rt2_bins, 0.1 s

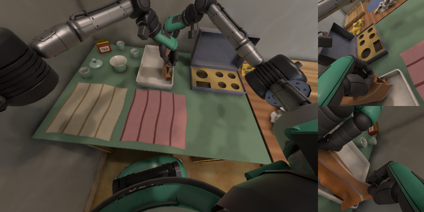R 723 -245 103, 39 -16 -91, 44 90 4, 0, tips 14 51 120, 24 55 126, 4 58 126, -13 49 122, -28 51 109. L 550 -176 101, -1 -3 -100, 21 98 -4, 0, tips 19 -59 117, 21 -68 125, 4 -55 124, -12 -54 119, -28 -61 109. Base. Head -15 47. Camera 175 -21 420, 47 -18 -87, -25 -97 6

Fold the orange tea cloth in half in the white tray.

0 129 132 125 126 129 128 255 128 128 128 128 128 128 128 128 128 128 128 128 128 128 128 129 132 125 124 130 128 255 128 128 128 128 128 128 128 128 128 128 128 128 128 128 128 128 128 128 128 128
